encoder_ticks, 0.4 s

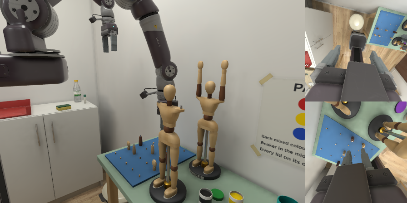R joints 19 38 51 70 0 21 29, 423 -317 162, 0 0 -100, -75 -67 0, 31. L joints -14 11 4 109 0 56 14, 401 103 490, 0 0 -100, 0 -100 0, 94. Torso joints 853. Base. Camera 24 -757 400, 60 77 -21, 79 -61 0
2269,2483,2631,2845,2048,2283,2376,31,1888,2172,2097,3284,2048,2685,2208,94,853,0,0,2048

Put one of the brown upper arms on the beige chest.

2256,2663,2596,2715,2050,2262,2387,31,1888,2171,2097,3286,2048,2686,2208,94,854,0,0,2048
